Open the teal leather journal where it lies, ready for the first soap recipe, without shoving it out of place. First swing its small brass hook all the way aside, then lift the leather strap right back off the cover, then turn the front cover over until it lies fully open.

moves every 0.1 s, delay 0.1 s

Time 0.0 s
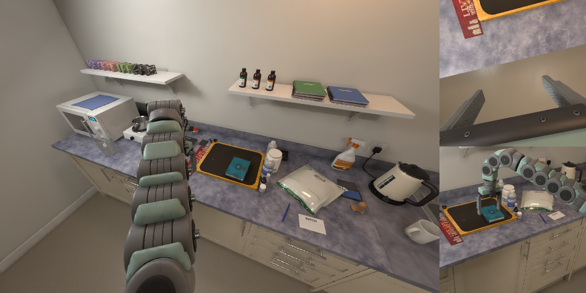C540 R456635371500600500593500464110e467559318

hold
B501502498
B503508493
B507516486
B511524479
B515531473
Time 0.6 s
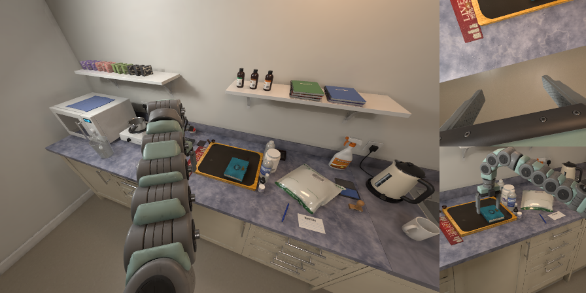C540 R456635371500600500593500464110e467559318

B518538467
B521544461
B524549456
B526553452
B528557449
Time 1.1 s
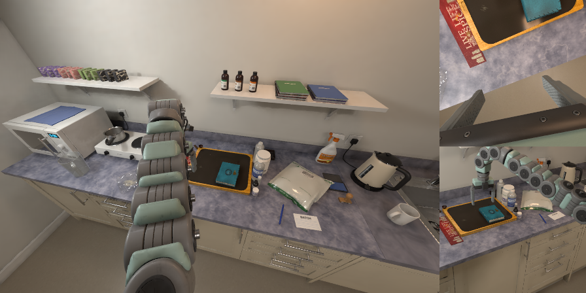C540 R456635371500600500593500464110e467559318

B530560447
B531562445
B532563444
B532562444
B531561445
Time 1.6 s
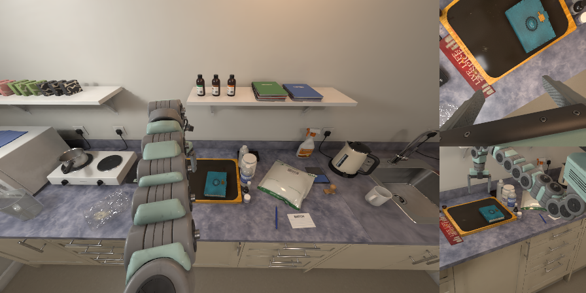C540 R456635371500600500593500464110e467559318

B530559446
B528557449
B526553453
B523548457
B521543462
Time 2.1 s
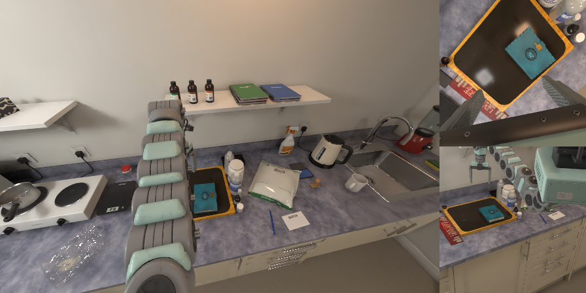C540 R456635371500600500593500464110e467559318

B518537467
B514530473
B510522480
B507515487
B503507494
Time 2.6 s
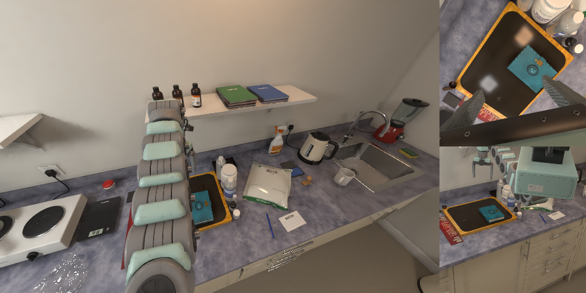C540 R456635371500600500593500464110e467559318

hold
hold
hold
hold
R505505500500502500460
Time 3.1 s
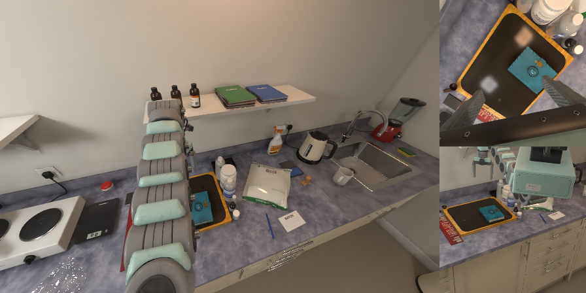C540 R456635371500600500593500464110e467559318

R510509499500503500460e501488498
R513511498500503500460e497495496
R513515496500504500500e495504494
R519526495501507499460e495518493
R523535493501509499460e494537490
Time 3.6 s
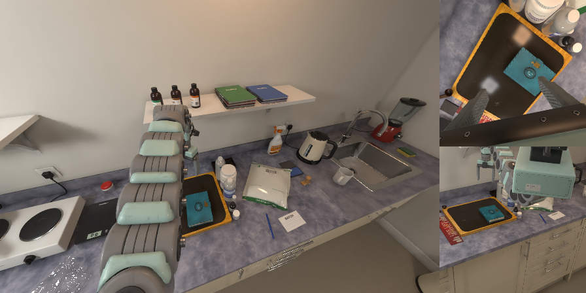C540 R463644370499600500590501457086e466560316

R525540490500509499460e498542490
R524540489501510499467e501533488
R519540488501510499500e500530487
R515541485500509499500
R514542484500509499500e498539486
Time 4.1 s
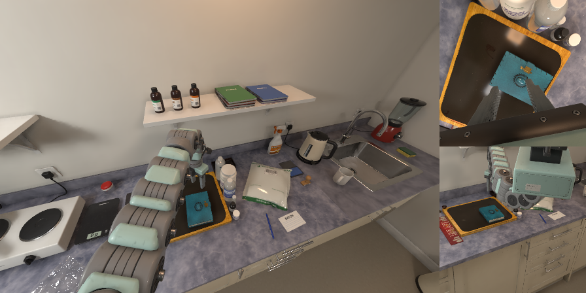C540 R474665363499600499582500442044e468578311

R512541484501510499500
R509538483501509499500
R504531485501507500500
R501517491
R500505498
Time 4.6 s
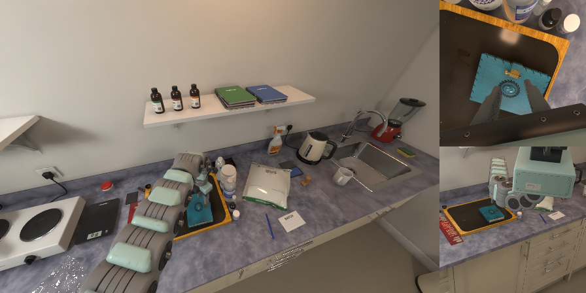C540 R478683355500600500573500432044e468591305

hold
hold
R500507495500500500460
R499515490500500500460
R499519488500500500460
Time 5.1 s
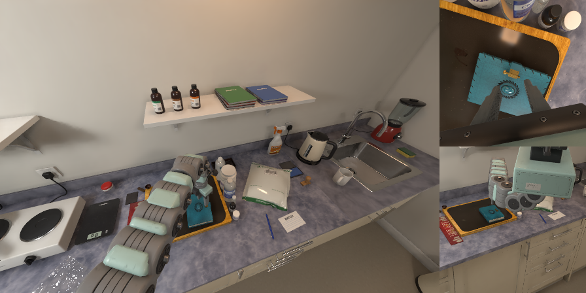C540 R477686353500600500573500432044e467592303

R499519490
R500517492
R500515494500500500461
R500512498
R500509499
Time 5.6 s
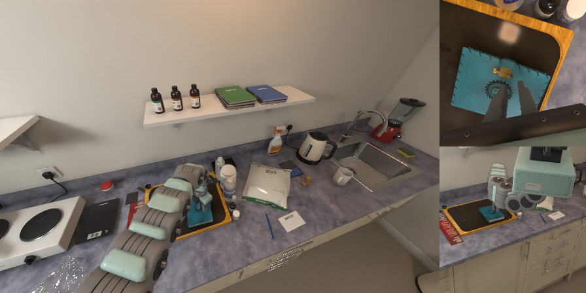C540 R477694350500600500573500432016e467595302

R500507500
R500505500
R503502501500498500500
R505501502500496500500
R507500502500491500500
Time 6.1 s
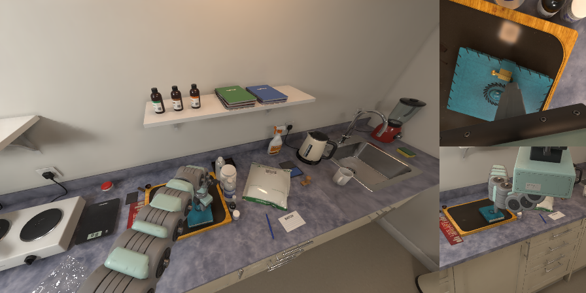C540 R478697350500600500575500434000e468597303

R508500502500485500500
R509500503500482500500
R510500504500481500500
R509499504500481500500
R509499506501481500500
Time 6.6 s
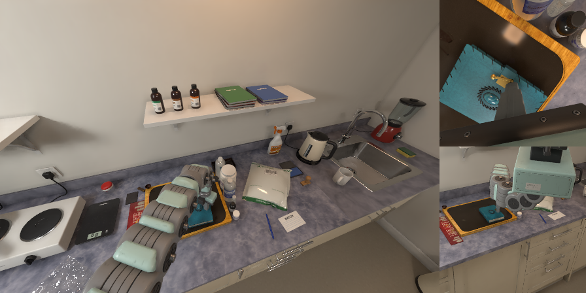C540 R483697352500600499592500460000e472596305

R507500507501480500500
R507500508500480500500
R507499509500481500500
R506499509500481500500
R504500509500481500500
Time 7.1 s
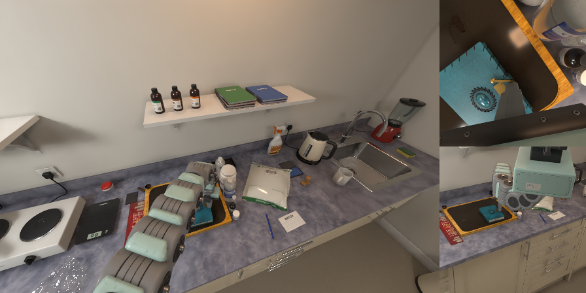C540 R486697356500600500600500495000e476596309

R504500509500481500500
R503499509501481500500
R502499509501482500500
R500500508500484500500
R500500507500486500500
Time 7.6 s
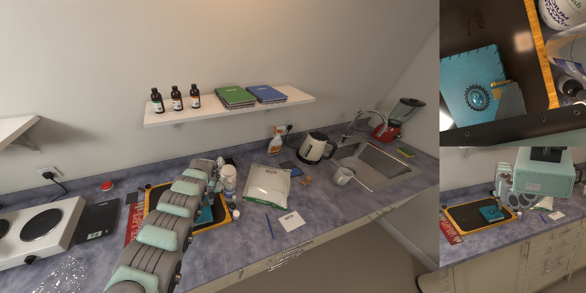C540 R487697360501600500596500528000e478596313

R500500505500489500500
R500500504500492501500
R500501502500496501500
R500500501500498500500
R499500500
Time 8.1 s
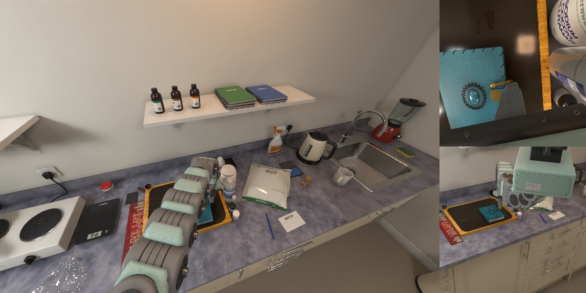C540 R488697362500600500591500540000e479596314

hold
hold
R499497499500502502540
R497495497499503503540
R495494496498505505540
R492496494498506507540
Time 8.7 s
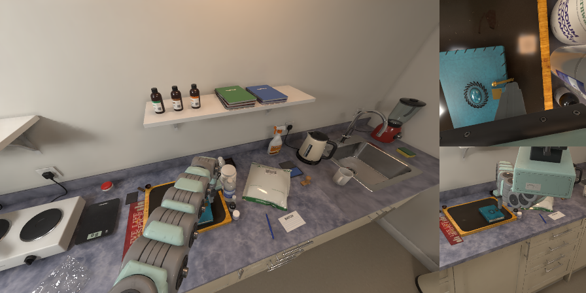C540 R487696361497600499592503538001e480594314

R493499492497507508540
R492503492497507508500
R495507493497505506500
R496507495498503505500
R497507498499502503500
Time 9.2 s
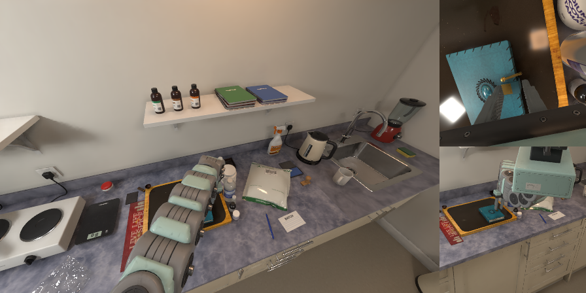C540 R483697358485599496595516527045e486595315

R499506500
R499505500
R500503500
hold
hold
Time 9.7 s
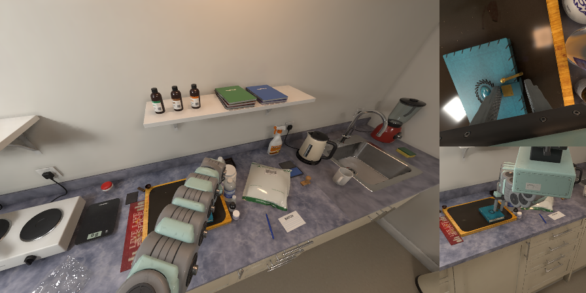C540 R483699358483598495595517526046e486597315

hold
R501500500
R503500500
R504498501
R504496501501500499500
R506494502501500496500
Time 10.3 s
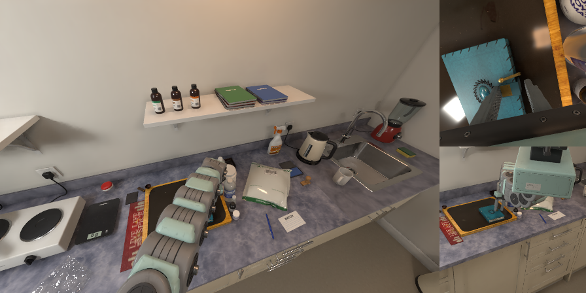C540 R484698358484599496595517526046e487596315

R507493502501500493500e488494497
R509492503503500490500e482496493
R511492502504500487500e475496489
R512493502504500484500e470500489
R514495504504500483500
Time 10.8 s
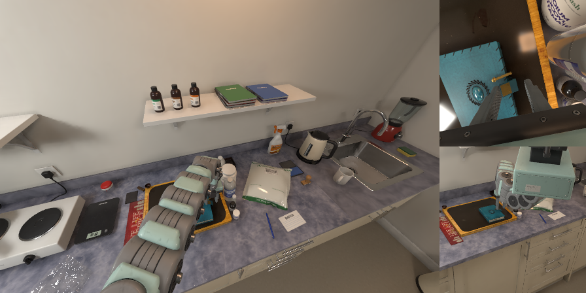C540 R489694359502600501596498526046e477593311

R515498505504500483500
R515498505504500484500
R513500504504500486500
R511503503503500489500
R507502504502500493500
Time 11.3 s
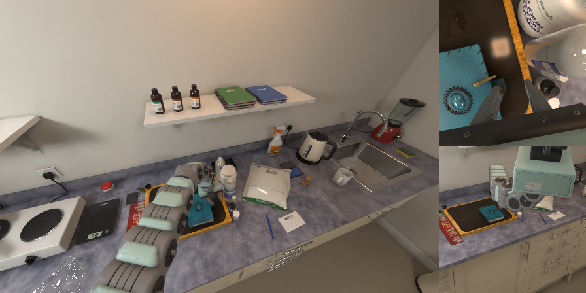C540 R496695361526596507593473525046e466601306

R505502503502500496500
R503503501
hold
hold
R500500500
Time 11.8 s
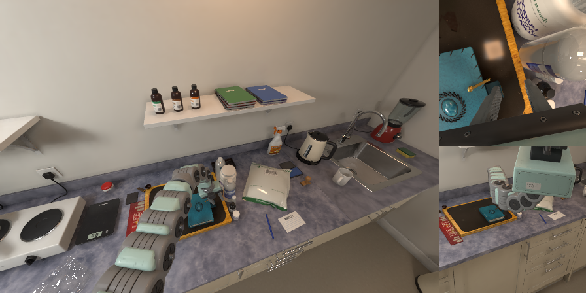C540 R497695362530595508592469525046e465603306

hold
R500497497499500503500
R499494493497500508500
R500494487496500513500
R501495482496500517474
R500497478495500519500
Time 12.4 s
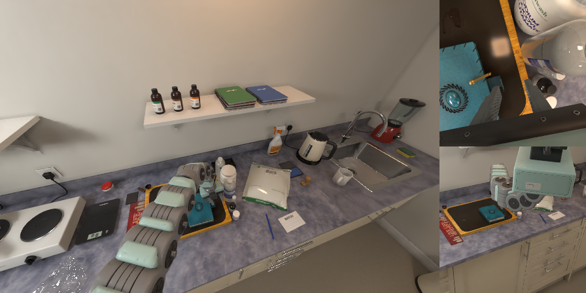C540 R497693358517598505595482526046e474594306

R499497477494500520500
R497499479494500521500
R497500481494500521500
R496501484494500521500e545503507
R494502489494500521500e536518506
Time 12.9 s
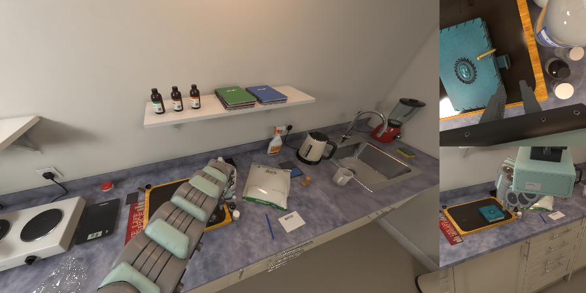C540 R496694347483598495595518526020e497588309

R495503495495500521500e536527507
R493506496495500520500
R492507498495500520500
R491510497495500520500
R491511496496500517500
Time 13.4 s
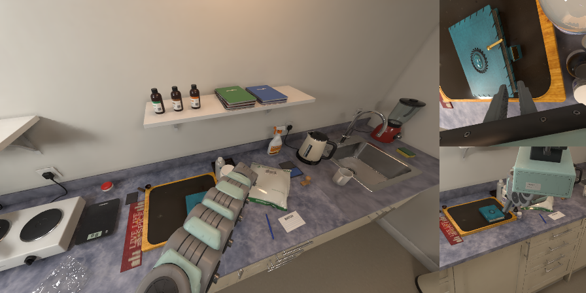C540 R492696344450586486583552522020e515605312

R491509497497500513500
R493505499
hold
hold
R501499501500500501500
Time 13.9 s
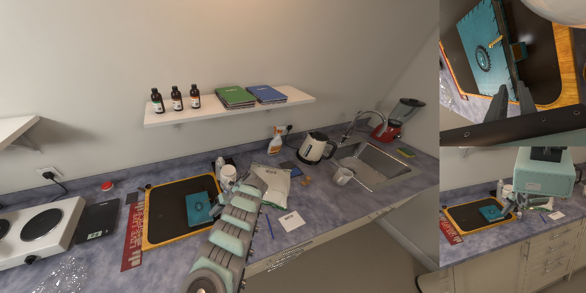C540 R489699343439577483574564520020e521615311

hold
hold
R498500500e500494503
R496500499e498489505
R495499500500499500500e500488506
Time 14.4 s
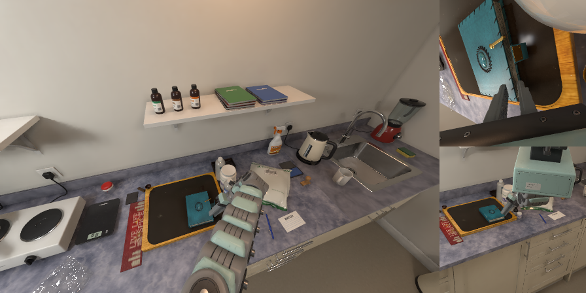C540 R489699343438577483574564520020e522615311

R496500498500499500500
R500499499
R500496500
R500493500
R499489500
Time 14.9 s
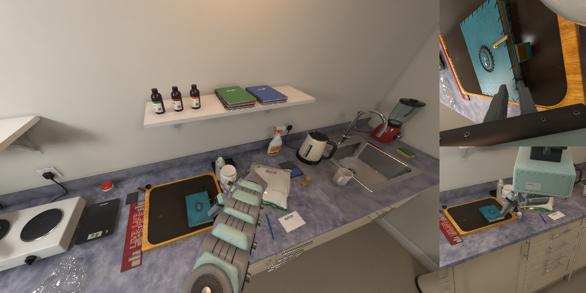C540 R488698343438577483574564521020e522609313

R498485499
R496481499
R494477498498498499500
R491475498496496497500
R488474497496495493500
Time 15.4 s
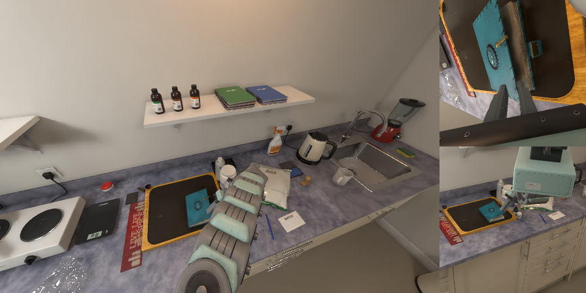C540 R486689342439577481574564521020e519596316

R484474496496495490500e471464508
R481477494495495488500e464464507
R478480492495495486500e462465508
R478482492495495484500
R477485494497496483500e452472503
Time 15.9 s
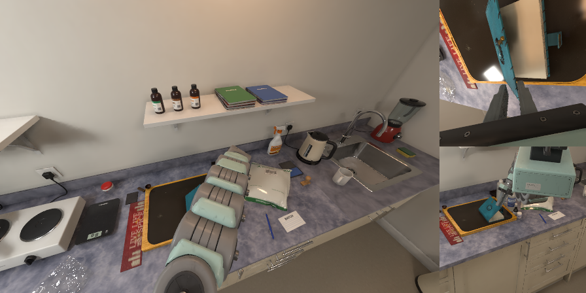C540 R477676340458586471584549524020e502576319

R480490494498497486500e452486495
R484493495499498490500e458499491
R489498494498499491500e465504492
R490498495499499491500e468502493
R487498495500499489500e463501491
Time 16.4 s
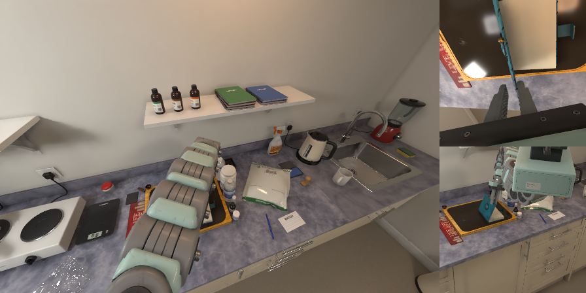C540 R468672337479592467592530526020e481572316

R482498493500499485500e451502488
R478499492501499482500e439508482
R478500494503499481500e432518474
R479503493504500480500e431528470
R480504493506500480500e436530468
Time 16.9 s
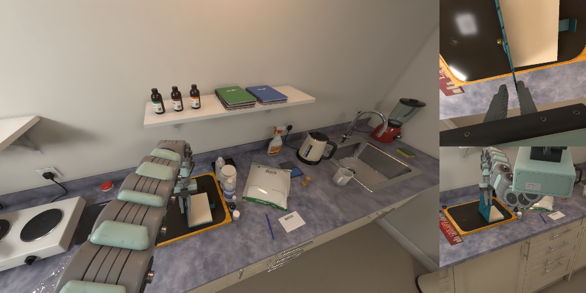C540 R458671334505595470596503527020e452578305

R478507494508499481500e442529468
R476509494508499481500
R475511494509499482500
R475514495511498484500
R476517494511497485500
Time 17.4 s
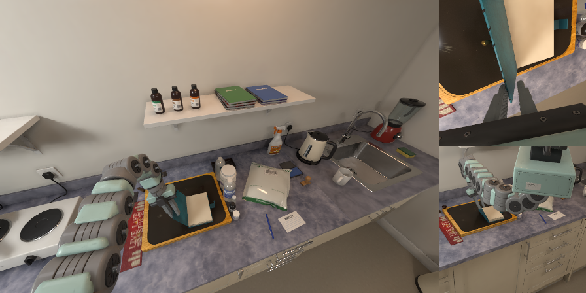C540 R446675330536592484591468526020e425593289

R479519495511496486500e464522472
R481521496512496488500
R482523497511495490500
R486526496510495492500
R488525498509495495500
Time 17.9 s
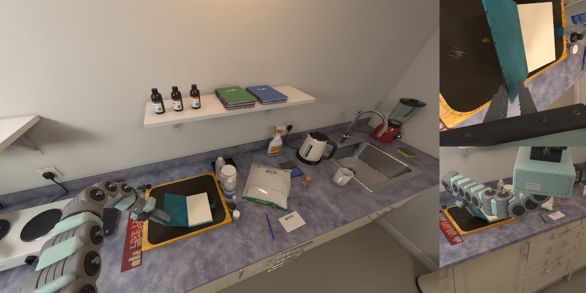C540 R435686328556583504580444523020e411609275

R491524498508495498500
R494523499506496500500
R497520499
R499515501
R499512501
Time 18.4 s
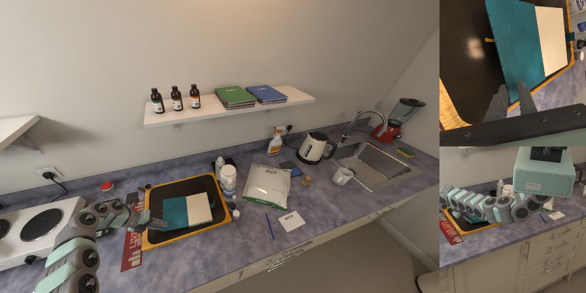C540 R431698327558580516577440521020e409619269

R499509500500499500500
R498505499
R496502499
R495501499
hold
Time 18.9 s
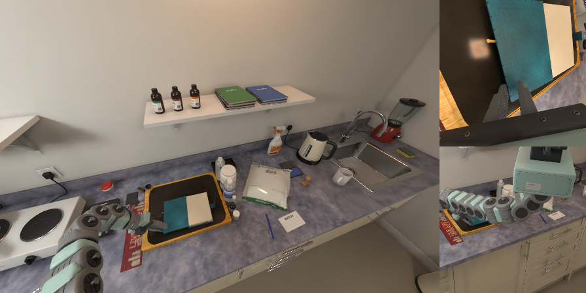C540 R430701327558580516577440522020e409621269

R499500499
hold
hold
R497495500500500501500
R494487501500500502540
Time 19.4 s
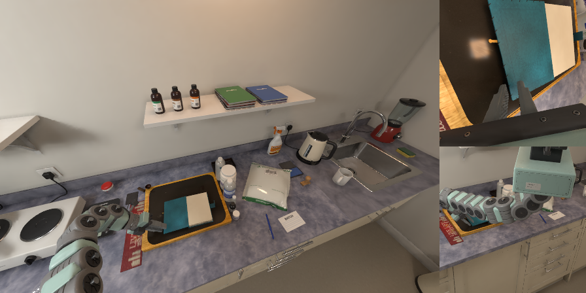C540 R429701326558580516577440522020e409621269

R489475503499500504540
R487466505498500506540
R484459508498500508540
R486459510498500508540
R488465510498500507540
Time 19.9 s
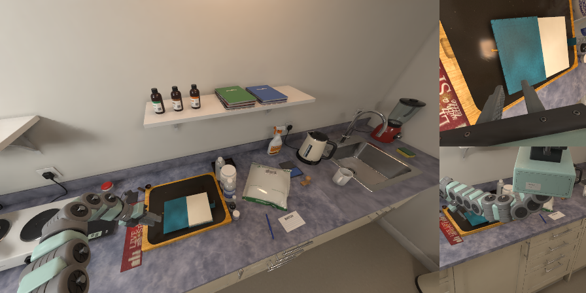C540 R422683330548587515583450524043e408604270

R493474508498501505537
R497486505
hold
hold
hold
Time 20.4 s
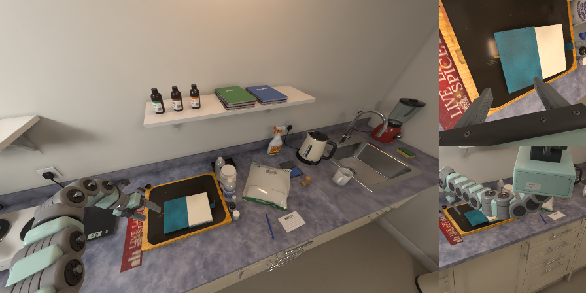C540 R420676332544589512586454524080e408598273

hold
hold
hold
hold
hold
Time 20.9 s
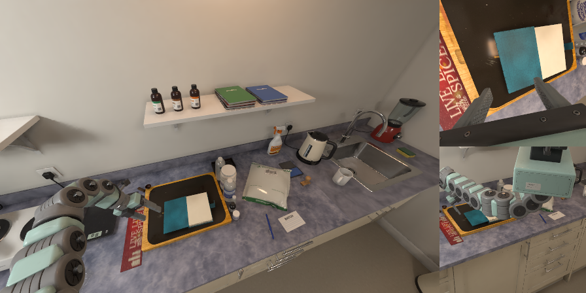C540 R420676332544589513586454524080e408598273

hold
hold
hold
hold
hold
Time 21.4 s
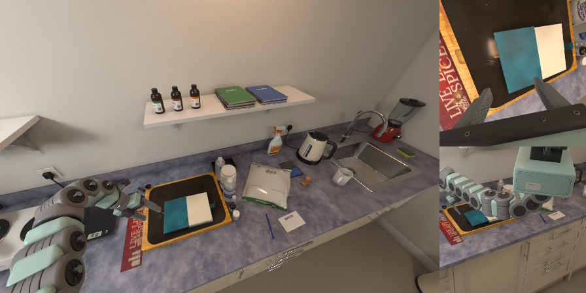C540 R420676332544589513586454524080e408598273

done
